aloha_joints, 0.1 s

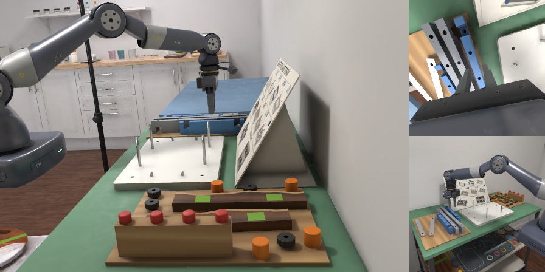R joints -33 71 30 0 80 33, 614 359 99, 0 0 -100, 0 -100 0, 29. Torso joints 509. Base. Camera 736 -913 379, -12 95 -28, 99 10 -7
[-0.574, 1.231, 0.521, -0.002, 1.392, 0.575, 0.26, 0.509, 0.000, 0.000, 0.000]

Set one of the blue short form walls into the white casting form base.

[-0.576, 1.245, 0.518, 0.000, 1.375, 0.576, 0.26, 0.509, 0.000, 0.000, 0.000]
